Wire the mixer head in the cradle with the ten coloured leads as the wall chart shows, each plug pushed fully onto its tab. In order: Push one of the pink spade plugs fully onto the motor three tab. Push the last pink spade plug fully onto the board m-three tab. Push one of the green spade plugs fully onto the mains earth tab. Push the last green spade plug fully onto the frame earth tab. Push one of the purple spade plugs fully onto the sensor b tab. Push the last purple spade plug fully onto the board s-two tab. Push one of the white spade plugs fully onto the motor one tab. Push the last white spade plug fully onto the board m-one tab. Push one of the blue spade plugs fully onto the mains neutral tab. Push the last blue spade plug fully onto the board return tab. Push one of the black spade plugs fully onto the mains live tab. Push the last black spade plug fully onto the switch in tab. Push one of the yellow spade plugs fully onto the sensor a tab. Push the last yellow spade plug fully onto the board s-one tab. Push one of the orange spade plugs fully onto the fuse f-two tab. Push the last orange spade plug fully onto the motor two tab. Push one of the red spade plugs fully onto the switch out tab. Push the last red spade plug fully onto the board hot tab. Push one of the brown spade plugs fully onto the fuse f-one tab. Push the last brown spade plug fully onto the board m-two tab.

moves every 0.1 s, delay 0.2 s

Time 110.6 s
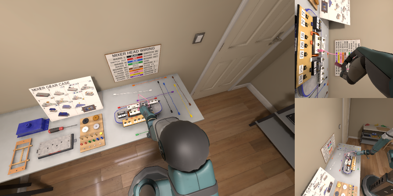C558 R506679343529567569424473559000t515543608i519552610m507546562e523565264 E582558

B555503551
B560503556
B564504560
B567504562
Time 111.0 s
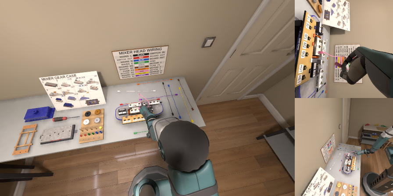C558 R505679343529567569423473558000t515543608i519552610m507546562e524565264 E582558

B570504564
R500500500 B572504566
B573505568
B572505567
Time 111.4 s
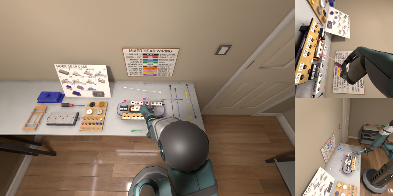C558 R505679343529567569423473558000t515543608i519552610m507546562e522565264 E582558

B570505565
B568504562
B565504559
B561504556
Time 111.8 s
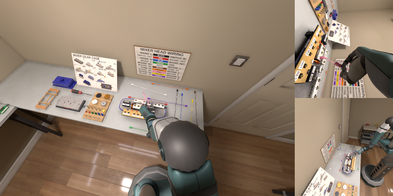C558 R505679343529567569423473558000t515543608i519552610m507546562e522565264 E582558

B555503552
B550503545
B543502540
B536502533
